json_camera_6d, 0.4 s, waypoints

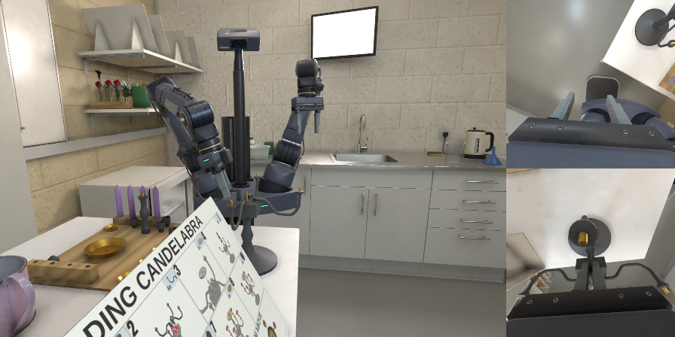R -71 67 818, 34 93 13, 20 -21 96, 7. L 204 -143 1106, 4 100 9, -97 6 -22, 60. Base. Camera 1330, -1 -98 -20
{"right": {"position": [-0.071, 0.067, 0.818], "rotation": [-0.919, 0.300, 0.257, 0.200, -0.207, 0.958], "gripper": 0.007}, "left": {"position": [0.204, -0.143, 1.106], "rotation": [0.222, 0.080, -0.972, -0.974, 0.056, -0.218], "gripper": 0.060}, "base": [0.000, 0.000, 0.000]}

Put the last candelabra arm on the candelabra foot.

{"right": {"position": [-0.071, 0.076, 0.821], "rotation": [-0.917, 0.298, 0.264, 0.209, -0.206, 0.956], "gripper": 0.000}, "left": {"position": [0.204, -0.143, 1.107], "rotation": [0.222, 0.079, -0.972, -0.974, 0.055, -0.218], "gripper": 0.060}, "base": [0.000, 0.000, 0.000]}
